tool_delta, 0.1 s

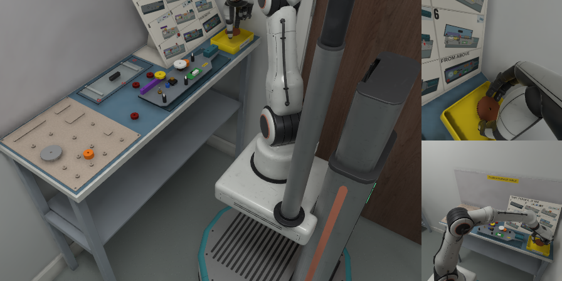R 90 814 1491, 0 100 1, 23 -1 97, 54, tips 21 28 176, 33 102 178, 8 104 178, -14 60 80, -31 59 73. Base. Camera 872, 0 70 71, 100 0 0

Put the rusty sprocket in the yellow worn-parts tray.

R500500521500500500485t500528494i499487497m500486496r500500500l501500500 B500500500
